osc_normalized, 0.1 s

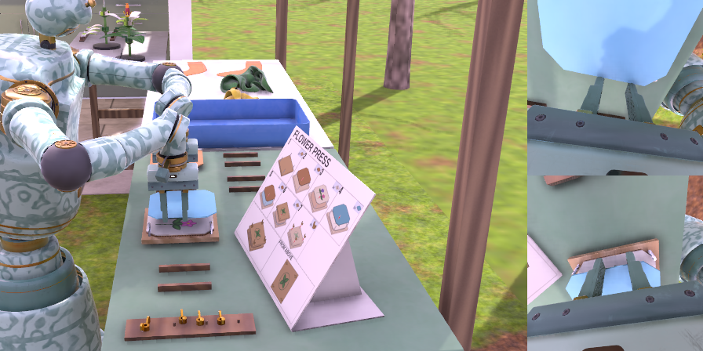R 422 -305 75, 1 -1 -100, -100 -1 -1, 33. L 421 -126 75, 0 1 -100, -100 -1 0, 34. Base. Camera 466 -1726 735, 10 92 -37, 99 -10 2

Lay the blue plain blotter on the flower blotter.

[-0.009, 0.001, -0.013, 0.000, 0.000, 0.000, 0.40, -0.011, 0.002, -0.012, 0.000, 0.000, 0.000, 0.39, 0.000, 0.000, 0.000]
